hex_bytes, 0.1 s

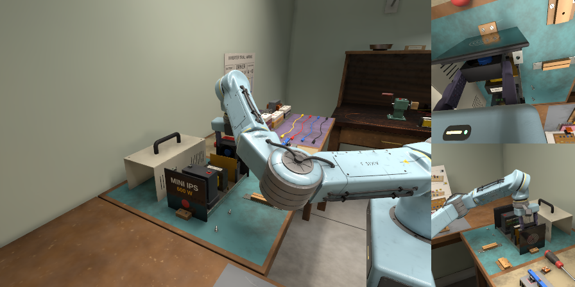R 65 288 707, 9 99 15, 86 0 -52, 59. Camera 1209, 0 37 93, 100 1 0

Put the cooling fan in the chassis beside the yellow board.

80C80282A8008008004F9
